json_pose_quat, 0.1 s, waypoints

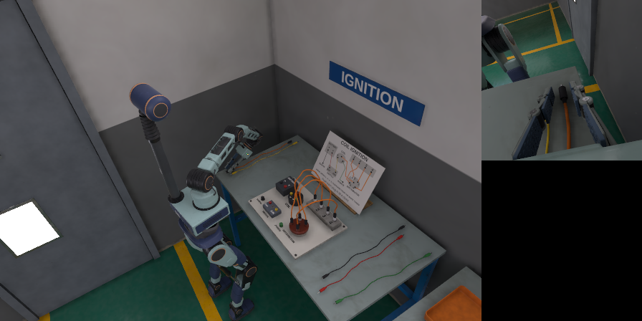R 373 317 31, -82 12 -56, 14 99 0, 34. Base. Camera -427 -1193 1518, 39 66 -65, 79 -60 -14
{"arm": {"position": [0.373, 0.317, 0.031], "rotation": [0.465, -0.063, -0.882, -0.034], "gripper": 0.034}, "base": [0.000, 0.000, 0.000]}

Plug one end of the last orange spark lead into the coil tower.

{"arm": {"position": [0.373, 0.317, 0.023], "rotation": [0.463, -0.064, -0.883, -0.037], "gripper": 0.000}}
